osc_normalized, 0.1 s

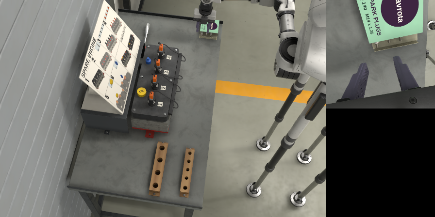R 666 -314 72, -2 12 -99, -99 -16 0, 44. Base. Camera 463 1059 1681, 14 -46 -87, -96 -29 0

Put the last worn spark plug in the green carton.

[0.003, 0.002, -0.001, 0.000, 0.000, 0.000, 0.19, 0.000, 0.000, 0.000]
